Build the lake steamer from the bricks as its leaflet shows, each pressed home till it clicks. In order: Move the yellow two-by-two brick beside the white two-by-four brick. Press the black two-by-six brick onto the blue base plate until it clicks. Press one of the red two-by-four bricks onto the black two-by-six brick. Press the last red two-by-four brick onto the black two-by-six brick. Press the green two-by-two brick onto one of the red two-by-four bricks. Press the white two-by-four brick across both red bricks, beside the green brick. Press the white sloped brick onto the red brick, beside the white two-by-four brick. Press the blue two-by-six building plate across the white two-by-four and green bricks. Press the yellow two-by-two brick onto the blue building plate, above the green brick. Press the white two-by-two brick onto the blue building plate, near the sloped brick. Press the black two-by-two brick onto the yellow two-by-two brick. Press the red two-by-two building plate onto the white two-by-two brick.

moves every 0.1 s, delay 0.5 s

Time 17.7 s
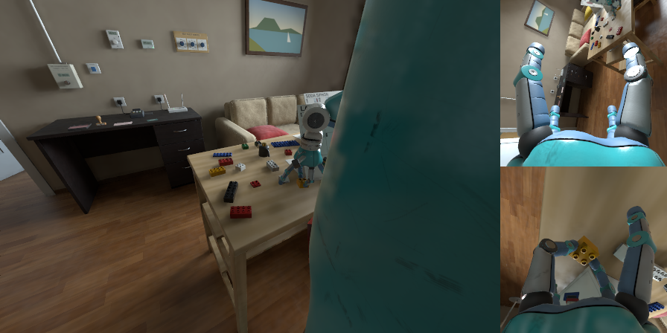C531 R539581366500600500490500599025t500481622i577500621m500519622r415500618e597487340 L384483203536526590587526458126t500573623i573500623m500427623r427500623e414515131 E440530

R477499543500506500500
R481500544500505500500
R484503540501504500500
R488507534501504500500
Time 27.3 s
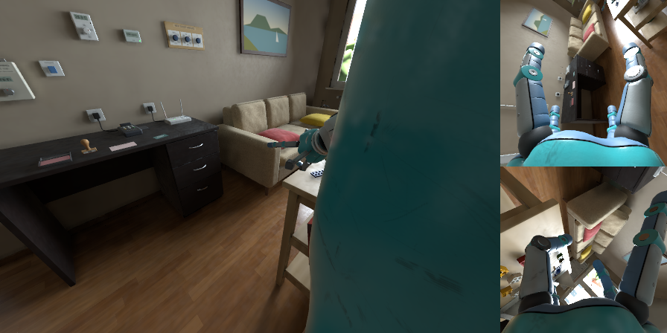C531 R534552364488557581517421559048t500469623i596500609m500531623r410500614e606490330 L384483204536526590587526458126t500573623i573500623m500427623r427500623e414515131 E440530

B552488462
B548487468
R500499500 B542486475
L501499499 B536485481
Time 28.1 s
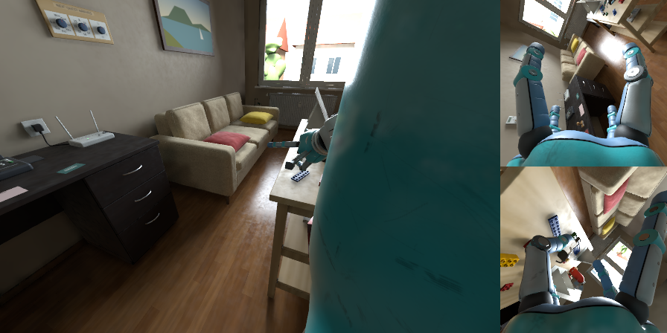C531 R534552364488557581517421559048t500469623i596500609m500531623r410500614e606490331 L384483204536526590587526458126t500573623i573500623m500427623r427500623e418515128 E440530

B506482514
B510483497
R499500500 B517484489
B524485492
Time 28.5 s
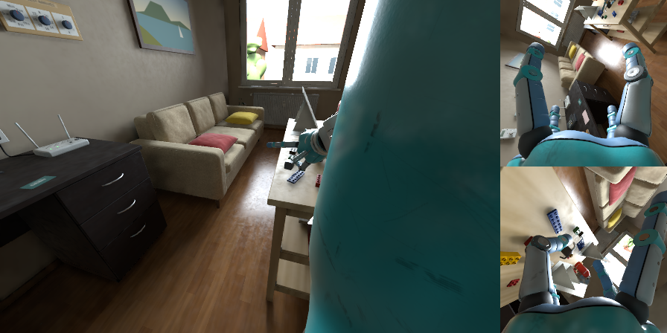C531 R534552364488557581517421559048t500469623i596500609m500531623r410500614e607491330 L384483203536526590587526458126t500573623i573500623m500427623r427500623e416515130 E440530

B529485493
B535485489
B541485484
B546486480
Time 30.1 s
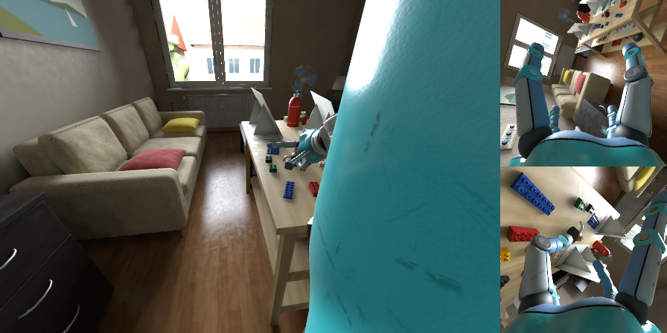C531 R534552364488557581517421558048t500469623i596500609m500531623r410500614e607491331 L385483204536526590587526458126t500573623i573500623m500427623r427500623e420515127 E440530

B574486450
B573485451
B571485453
B568485455
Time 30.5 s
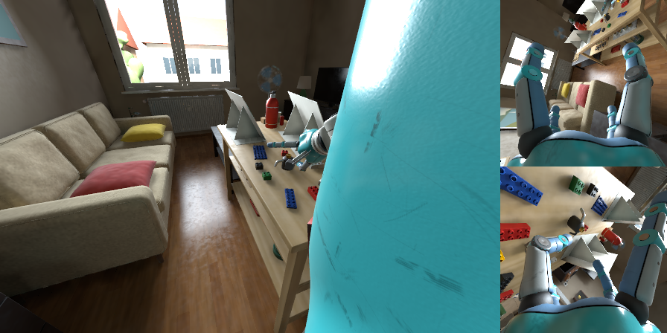C531 R534552364488557581517421558048t500469623i596500609m500531623r410500614e606490330 L385483204536526590587526458126t500573623i573500623m500427623r427500623e414515131 E440530

L501498500 B565484459
B561484463
B557483465
B553482468
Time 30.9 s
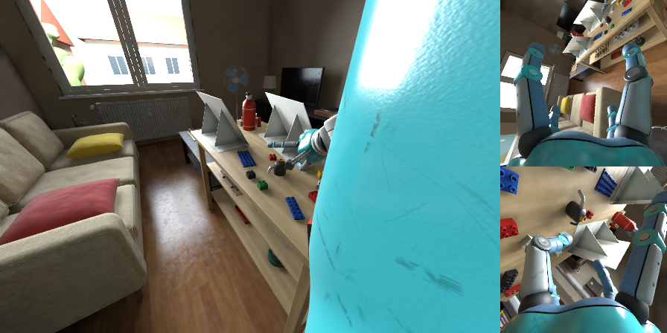C531 R534552364488557581517421558048t500469623i596500609m500531623r410500614e607490331 L385483204536526590587526458126t500573623i573500623m500427623r427500623e420515127 E440530

B549482473
B544481478
L501499499 B538481483
R500499500 B532480488
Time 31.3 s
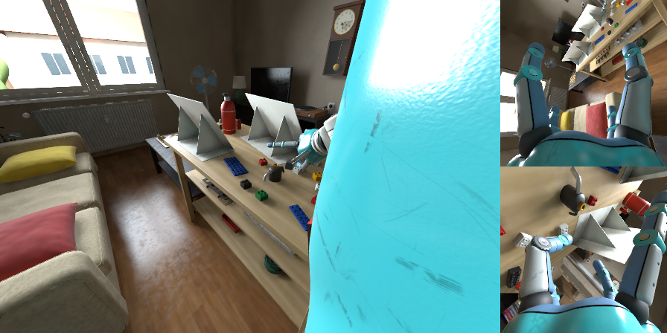C531 R534552364488557581517421559048t500469623i596500609m500531623r410500614e607490331 L384483204536526590587526458126t500573623i573500623m500427623r427500623e419515127 E440530

B526479494
B520479499
B514478505
B508478511
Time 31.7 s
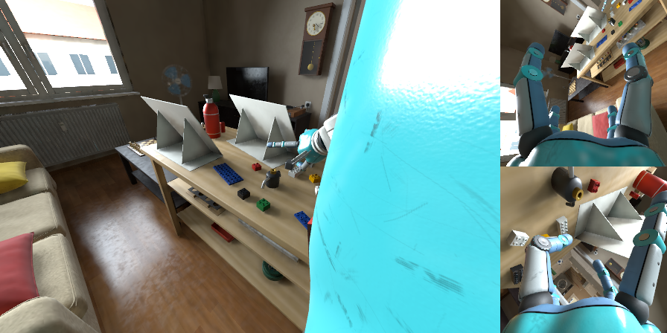C531 R534552364488557581517421559048t500469623i596500609m500531623r410500614e606490330 L384483204536526590587526458126t500573623i573500623m500427623r427500623e414515131 E440530

R502498499 B503477516
hold
hold
hold
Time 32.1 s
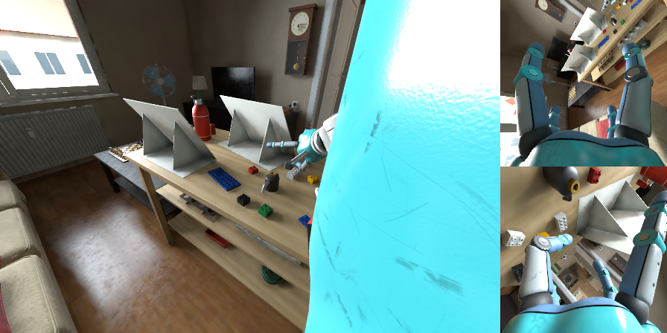C531 R534552364488557581517421559048t500469623i596500609m500531623r410500614e606491330 L385483204536526590587526458126t500573623i573500623m500427623r427500623e416515129 E440530

hold
hold
hold
B503500497
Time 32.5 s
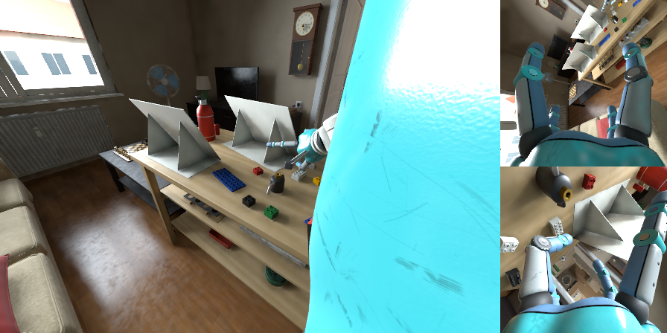C531 R534552364488557581517421558048t500469623i596500609m500531623r410500614e606491330 L385483204536526590587526458126t500573623i573500623m500427623r427500623e414515131 E440530

B514500488
B528499471
R499501502 B538499464
B542501471
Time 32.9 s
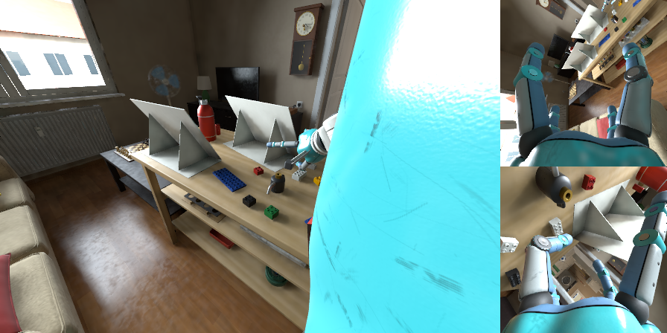C531 R534552364488557581517421558048t500469623i596500609m500531623r410500614e606491330 L385483204536526590587526458126t500573623i573500623m500427623r427500623e414515131 E440530

R500498498 B537501470
L501499499 B524501480
R502499500
hold
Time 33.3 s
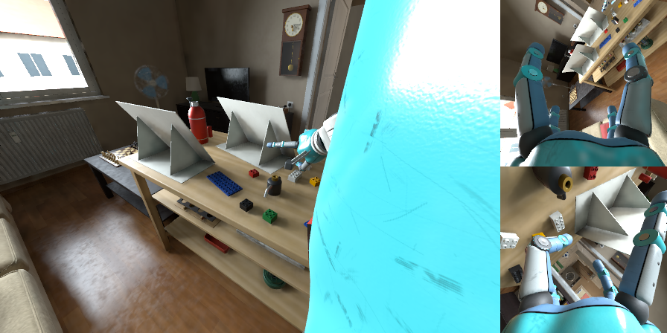C531 R534552364488557581518421559048t500469623i596500609m500531623r410500614e606491330 L385483204536526590587527458126t500573623i573500623m500427623r427500623e417515129 E440530

L504497496
hold
hold
hold
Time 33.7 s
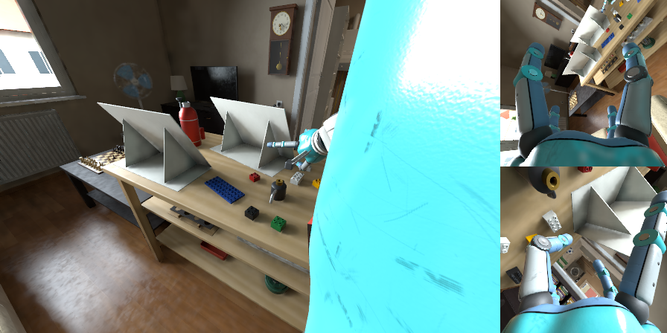C531 R535552364488558581517421559048t500469623i596500609m500531623r410500614e607490329 L384483204536526590587526458126t500573623i573500623m500427623r427500623e416515130 E440530

hold
R500500499e506512489 L501500499 B500500500
R499507500e516545459 L499507501e500507499
R500516500e517575432 L500515500e500515498
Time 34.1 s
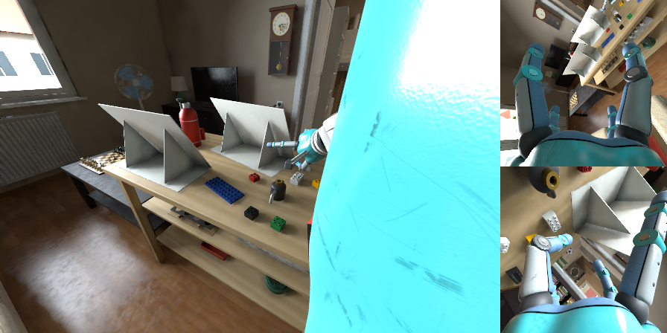C531 R534552364488557581517421559048t500469623i596500609m500531623r410500614e606490330 L384483204536526590587526458126t500573623i573500623m500427623r427500623e415515130 E440530

R502520499e505585422 L502520498e501520498
R501520499e490580424 L501520499e501521498
R500517500e479571432 L499517500e499518499
R500509500e471556441 L499509500e499511499
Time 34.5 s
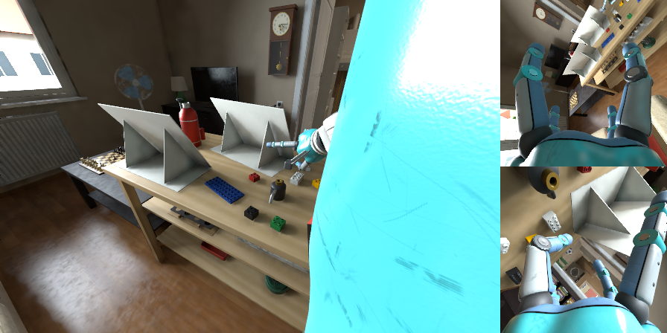C531 R534552364488557581517421559048t500469623i596500609m500531623r410500614e607492328 L384483204536526590587526458126t500573623i573500623m500427623r427500623e414515131 E440530

Re476533461
R500499499
hold
hold
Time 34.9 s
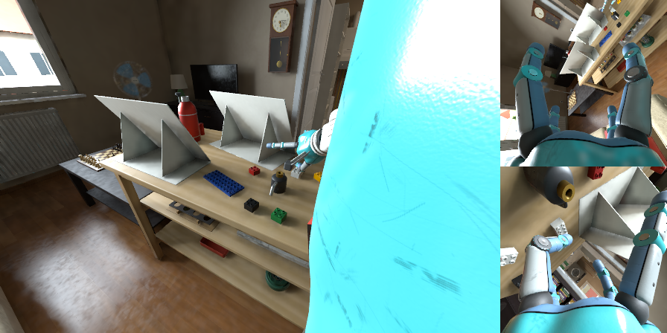C531 R534553364488558581518421559048t500469623i596500609m500531623r410500614e609517298 L385483204536526590587526458126t500573623i573500623m500427623r427500623e414514130 E440530

R502500500
R512501502496497500500
R523502505491494499500 L501499500
R536503508487492498500
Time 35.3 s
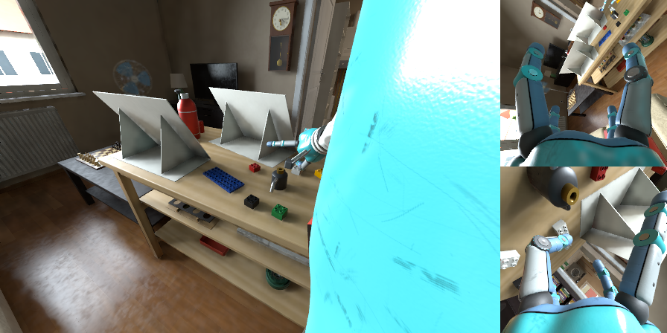C531 R534552364488557581517421558048t500469623i596500609m500531623r410500614e600531281 L384482203536526590587526458126t500573623i573500623m500427623r427500623e414514130 E440530

R545504509483490498500
R550504510481489496500e536434518
R550504511481489495500e523446514
R550505511482489494500e513461511
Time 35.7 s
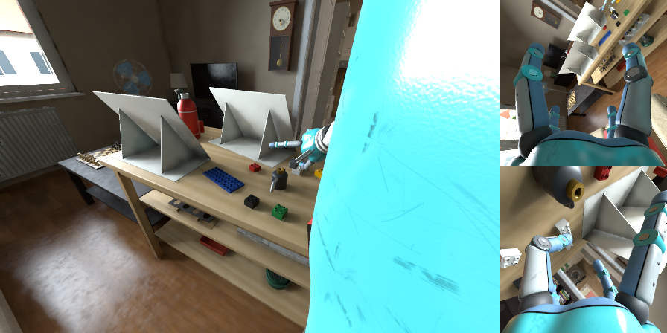C531 R538552365486561578515423562048t500469623i596500609m500531623r410500614e603528281 L384483204536526590587526458126t500573623i573500623m500427623r427500623e414515130 E440530

R550505511482489493500e507475511
R550505511482489492500e501492512
R550505511483488491500e496504515
R548506510483488490500e493511518
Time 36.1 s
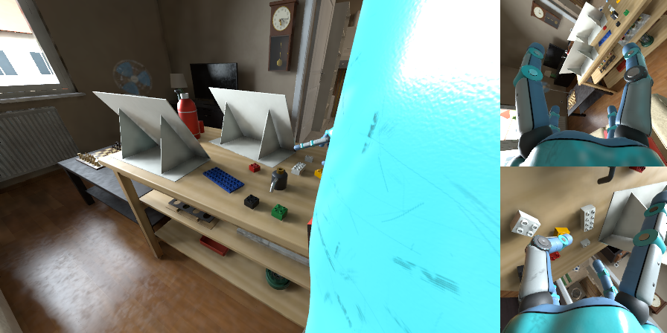C531 R560556369479581554497444583048t500469623i596500609m500531623r410500614e621499290 L385483204536526590587526458126t500573623i573500623m500427623r427500623e414515130 E440530

R547507510484488489500e490515521
R545509510486489489500e488517522
R539512508488490489500e488514522
R526514505491493492500e491507518
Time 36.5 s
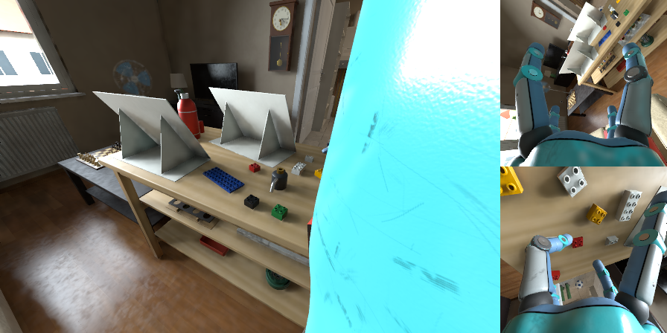C531 R579558373482593531480466592048t500469623i596500609m500531623r410500614e623492294 L385483204536526590587526458126t500573623i573500623m500427623r427500623e414515130 E440530

R513514502495496495500e494504511
R505509500
R502503500
hold
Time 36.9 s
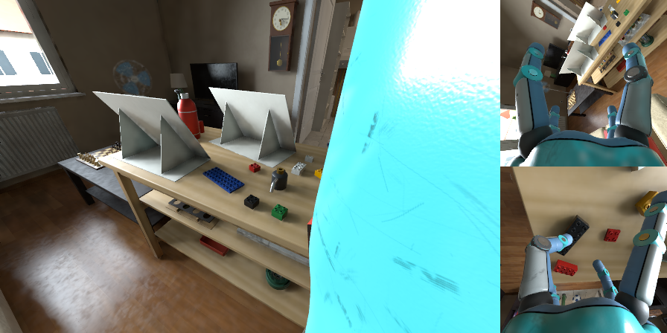C531 R599563377493600507460491591048t500469623i596500609m500531623r410500614e619498302 L385482204536526590587526458126t500573623i573500623m500427623r427500623e414515130 E440530

hold
hold
hold
R498507499
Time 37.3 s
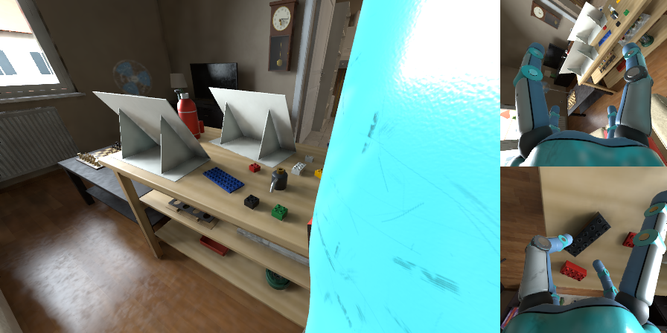C531 R605568378499600500455500589048t500469623i596500609m500531623r410500614e616501308 L385483204536526590587526458126t500573623i573500623m500427623r427500623e414515130 E440530

R497515499
R497519500
R498519500
R500516499
R501512499
R500506500
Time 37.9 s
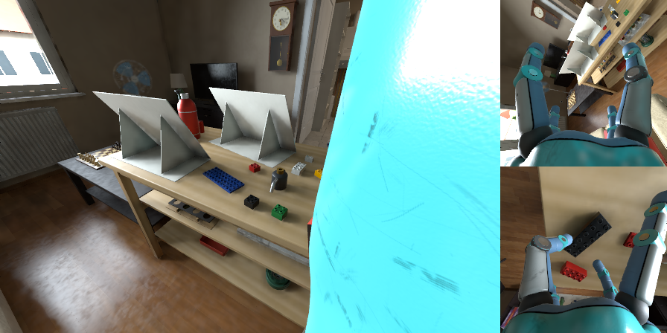C531 R605569378500600500455500589048t500469623i596500609m500531623r410500614e615501308 L385483204536526590587526458126t500573623i573500623m500427623r427500623e414515130 E440530

hold
hold
hold
Rt500509500m500492500r494500494
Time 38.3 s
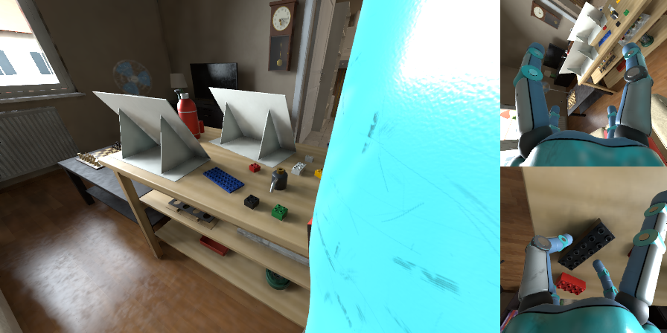C531 R604578378500600500455500589048t500469623i596500609m500531623r410500614e613505308 L385483204536526590587526458126t500573623i573500623m500427623r427500623e414515130 E440530

Rt500513500m500489500
Rt500513500m500489501
Rt500506500m500490500
Rt500502499m500499499
Rt500511494i499500501m500485492r497500497
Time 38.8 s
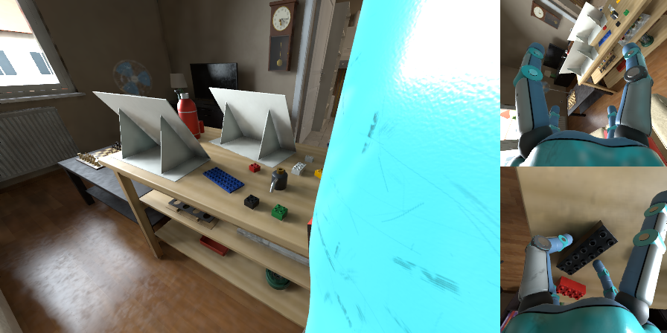C531 R604579378499600500455500589047t500469623i596500609m500530623r410500614e613506308 L385483204536526590587526458126t500573623i573500623m500427623r427500623e414515130 E440530

Rt500520488i496500503m500473483r499500500
Rt500523486i493500505m500468480r503500502
Rt500525484m500466476r504500503
Rt500525484i495500504m500465475r505500504
Ri494500504r506500504
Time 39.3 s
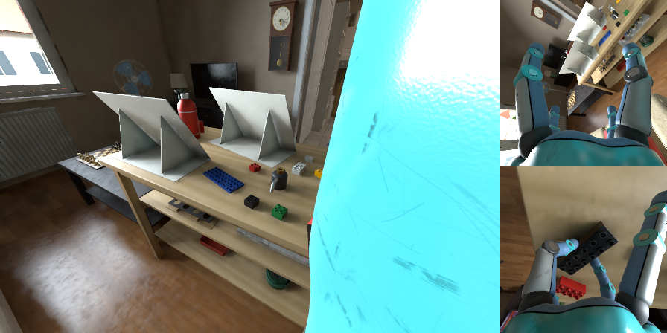C531 R604579378499600500455500589028t500480624i596500609m500522624r408500612e613506308 L385483204536526590587526458126t500573623i573500623m500427623r427500623e414515130 E440530

hold
Ri494500504
R500492500i494500503r504500502
R500480500i494500503r505500503
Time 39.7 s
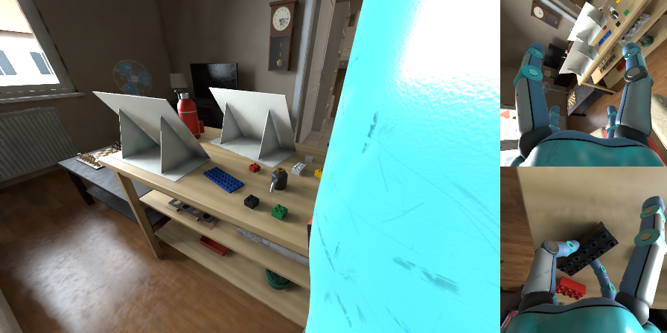C531 R604579378499600500455500589025t500482622i589500614m500521622r411500615e613506308 L385483204536526590587526458126t500573623i573500623m500427623r427500623e414515130 E440530

R498467500500501500500i494500503
R495456500500502500500i495500503r504500502
R486453500500505500500
R472458499500510500500
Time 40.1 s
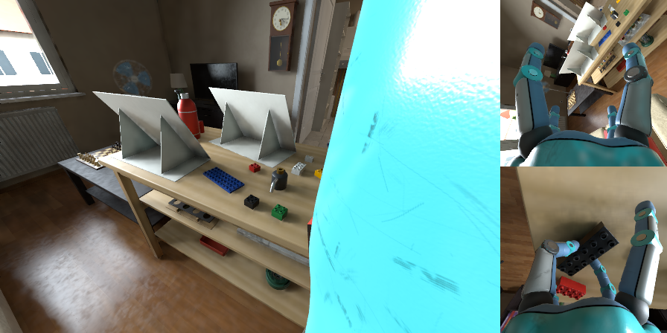C531 R604579378499600500455500589025t500482622i584500617m500521622r416500618e613506308 L385483204536526590587526458126t500573623i573500623m500427623r427500623e414515130 E440530

R459470499500513500500i498500501r502500501
R451484499500514500500
R446494499500514501500
R445498498499514501500
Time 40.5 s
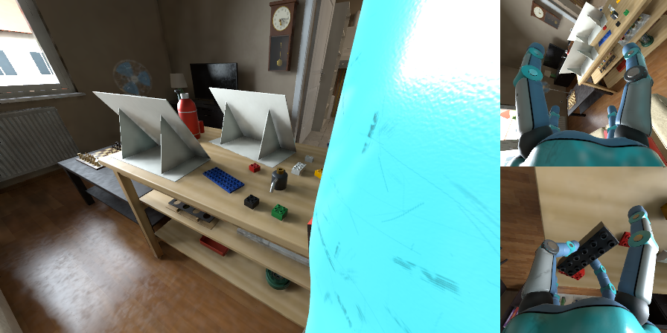C531 R602564378500600500457500590025t500482622i578500621m500521622r421500621e616500307 L385483204536526590587526458126t500573623i573500623m500427623r427500623e414515130 E440530

R446499498499514500500
R446500498500514500500
R445499498500514501500
R446499498500514501500
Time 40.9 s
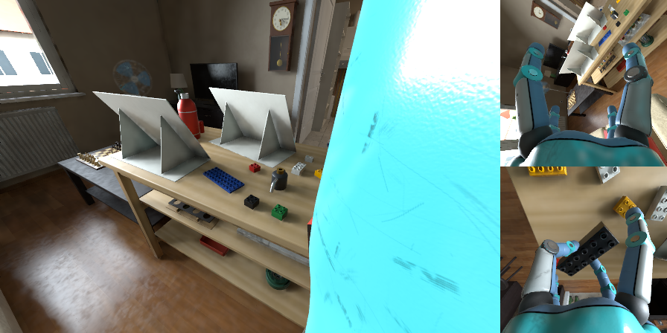C531 R580553377500600501478499598025t500482622i576500622m500521622r423500622e614499313 L385483204536526590587526458126t500573623i573500623m500427623r427500623e414515130 E440530

R446499498500513500500
R445499498500513500500e471505529
R446499499500514500500e470499530
R446499498500514501500e467501528
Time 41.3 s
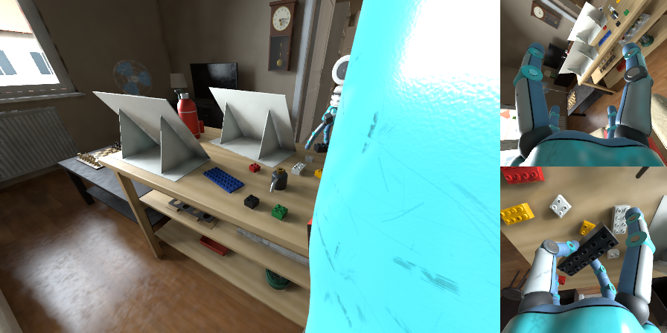C531 R559553376500600500496500600025t500482622i576500622m500521622r424500622e608503320 L385483204536526590587526458126t500573623i573500623m500427623r427500623e414515130 E440530

R446499498500514501500e464499527
R446499498500514501500e460503524
R446499499500514500500e456508520
R446500498500514500500e454505519
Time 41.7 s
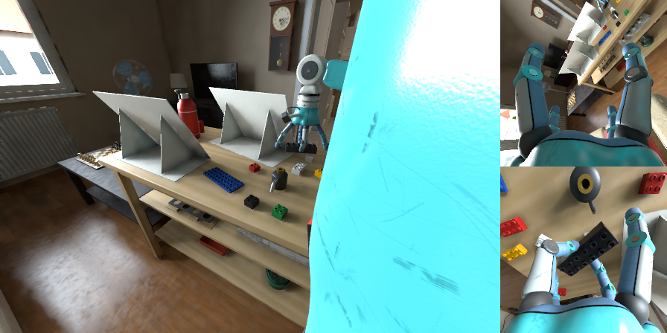C531 R535553375501600500516500599025t500482622i575500622m500521622r424500622e596507332 L385483204536526590587526458126t500573623i573500623m500427623r427500623e414515130 E440530

R446499498500514501500e453504516
R446500498501514501500
R448507498501514501500
R452517498500514501500
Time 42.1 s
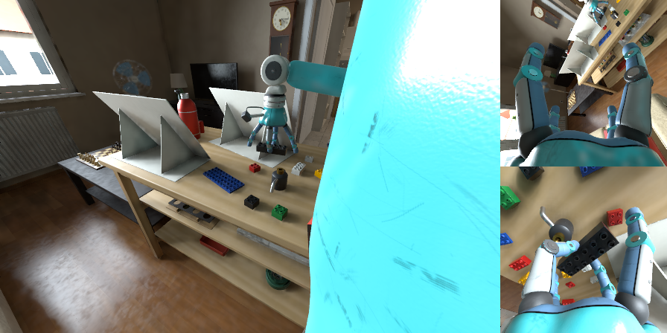C531 R511553374501600500536500593025t500482622i575500622m500521622r424500622e580507344 L385483204536526590587526458126t500573623i573500623m500427623r427500623e414515130 E440530

R464528498500512500500
R479538499500510500500
R492538499501507501500
R498530500
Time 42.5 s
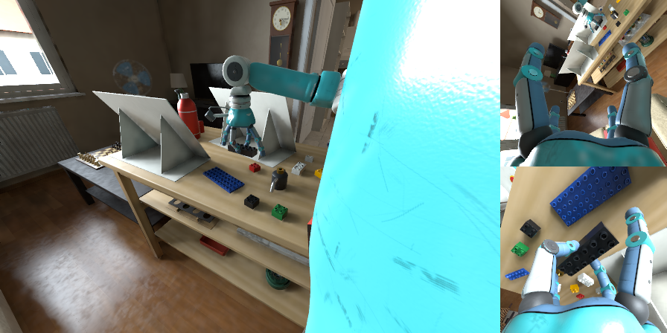C531 R487553373501600500555499583025t500482622i575500622m500521622r424500622e558510351 L385482204536526590587526458126t500573623i573500623m500427623r427500623e414515130 E440530

R501518500
R501507499
hold
hold
